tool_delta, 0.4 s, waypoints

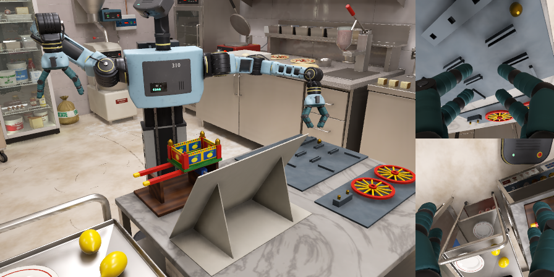R -508 280 1166, 0 100 0, 96 0 28, 112, tips 19 -66 131, 19 66 131, -19 66 131, -19 -66 131. L 465 524 1459, 2 93 -36, 100 0 5, 29, tips 18 23 131, 19 -22 131, -19 -22 131, -19 22 131. Base. Camera 645, -1 37 93, 100 2 0

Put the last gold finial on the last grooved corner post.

R500500500500500500500 L557549543496492491500t500500501i500499500m500500500r500500500 B500500500
